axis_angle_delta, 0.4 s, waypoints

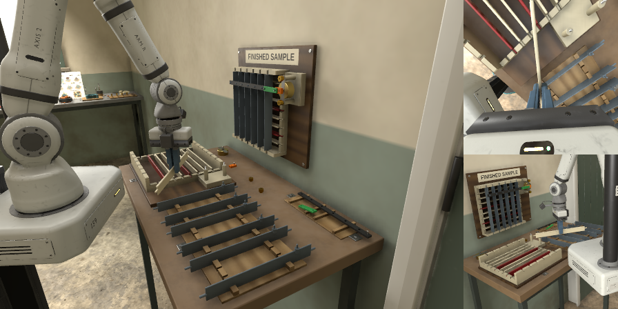R 333 155 101, 0 -1 -100, 99 -16 0, 4. Base. Camera 493 -622 423, 1 94 -34, 100 -2 -3

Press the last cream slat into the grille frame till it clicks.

position: -9.5 13.7 0.0; rotation: 0.02 0.00 1.00 24.9; gripper: 0.0
base: 0.0 0.0 0.0
